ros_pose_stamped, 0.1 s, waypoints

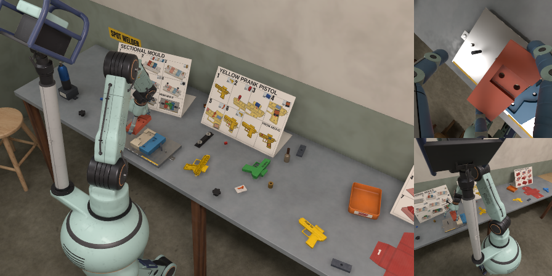R 376 280 124, 1 43 -90, 10 -90 -42, 127, tips 0 -62 149, 69 33 148, -68 33 148. Base. Camera -671 -901 1444, 59 43 -68, 58 -81 0
pose: {position: {x: 0.3761, y: 0.2798, z: 0.1242}, orientation: {x: -0.975, y: -0.048, z: -0.015, w: 0.218}}
gripper: {position: 0.1266}
thumb: {thumb_x: 0.0000, thumb_y: -0.0622, thumb_z: 0.1490}
index: {index_x: 0.0686, index_y: 0.0332, index_z: 0.1479}
middle: {middle_x: -0.0678, middle_y: 0.0332, middle_z: 0.1483}
base: {forward: 0.0000, left: 0.0000, turn_left: 0.000}

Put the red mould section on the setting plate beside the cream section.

pose: {position: {x: 0.3741, y: 0.3106, z: 0.1020}, orientation: {x: -0.971, y: 0.008, z: -0.005, w: 0.240}}
gripper: {position: 0.1125}
thumb: {thumb_x: 0.0000, thumb_y: -0.0623, thumb_z: 0.1489}
index: {index_x: 0.0529, index_y: 0.0307, index_z: 0.1518}
middle: {middle_x: -0.0529, middle_y: 0.0300, middle_z: 0.1515}
